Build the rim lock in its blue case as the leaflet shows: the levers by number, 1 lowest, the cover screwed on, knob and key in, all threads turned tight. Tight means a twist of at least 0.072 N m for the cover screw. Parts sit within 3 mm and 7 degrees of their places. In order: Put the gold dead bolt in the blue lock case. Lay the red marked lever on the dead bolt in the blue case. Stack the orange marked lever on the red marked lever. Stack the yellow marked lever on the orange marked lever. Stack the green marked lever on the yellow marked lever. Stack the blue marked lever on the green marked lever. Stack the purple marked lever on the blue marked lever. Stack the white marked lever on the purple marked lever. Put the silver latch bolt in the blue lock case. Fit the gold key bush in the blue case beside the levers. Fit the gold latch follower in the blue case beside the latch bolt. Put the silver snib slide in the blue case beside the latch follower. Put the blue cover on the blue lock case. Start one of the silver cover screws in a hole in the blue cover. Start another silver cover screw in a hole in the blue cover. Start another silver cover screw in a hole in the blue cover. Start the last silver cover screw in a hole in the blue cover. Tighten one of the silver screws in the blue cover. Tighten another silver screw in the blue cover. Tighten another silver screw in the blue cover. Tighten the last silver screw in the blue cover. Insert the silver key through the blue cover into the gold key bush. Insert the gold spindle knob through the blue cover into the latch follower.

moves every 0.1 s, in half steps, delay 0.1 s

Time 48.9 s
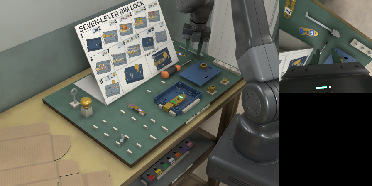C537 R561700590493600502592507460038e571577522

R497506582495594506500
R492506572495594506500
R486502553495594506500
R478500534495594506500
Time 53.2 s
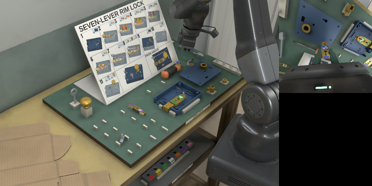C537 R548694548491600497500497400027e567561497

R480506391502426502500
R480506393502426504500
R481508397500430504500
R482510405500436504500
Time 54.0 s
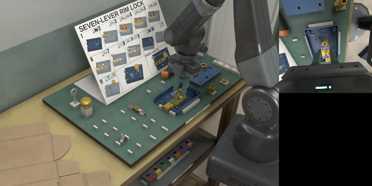C537 R541699515492599491572500431027e561557483

hold
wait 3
R500500500
hold
hold
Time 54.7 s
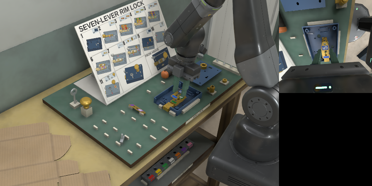C537 R541699515492599491572500431027e561557483

R502498500
hold
R500500500
R500506498
R502512498498500498500
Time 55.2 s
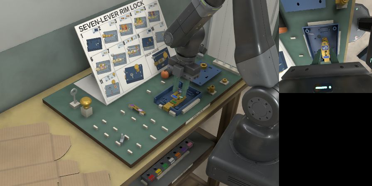C537 R541700515492599491572500431027e561557484

R502514498
R500516498
R500518498
R502518498
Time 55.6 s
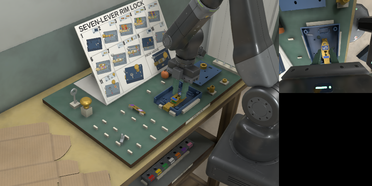C537 R541703515493599491572499431027e558559487

R502512498
hold
R500500500
hold
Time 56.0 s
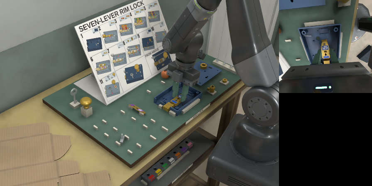C537 R541705515492599491572499431027e556560488

hold
R500500500502500500510
R500500500502500500507
R500500500500500500500
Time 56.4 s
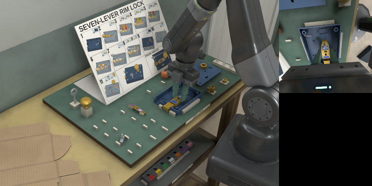C537 R541705515492599491572499431027e556560488

hold
hold
hold
R502496498
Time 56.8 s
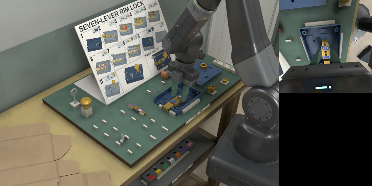C537 R541705515493599491572499431034e556560488

R502476498
R496458496500494500497
R471462487504464502500
R442476478510430503500
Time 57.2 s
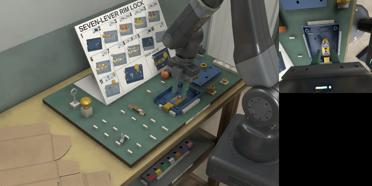C537 R537698514493599492584501445031e560557482

R424492474512412501500
R418502473510404501500
R419508471508402501500
R421508471508404501500
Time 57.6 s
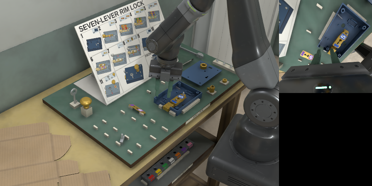C537 R519699508497600496599503514031e551559476

R423510471508406501500
R426512474506410499500
R442516479504428498500
R461516486502452498500
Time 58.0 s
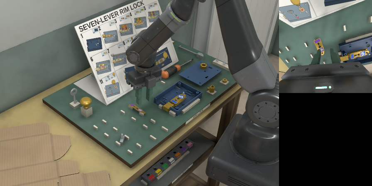C537 R506701503500600499576500565031e541563472

R483510494502476500500
R496502498
hold
hold
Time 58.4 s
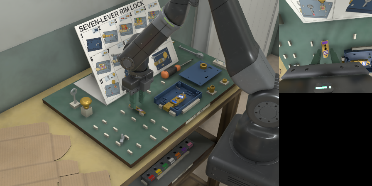C537 R503703502500600500569500572031e539564471

hold
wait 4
R502514500
R502528500
R502528500
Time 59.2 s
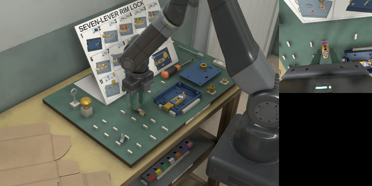C537 R503706502500600500569500572031e536566472

R504520500500498500500
R508510503500494500500
R509502507500490500500
R511500511500488500500
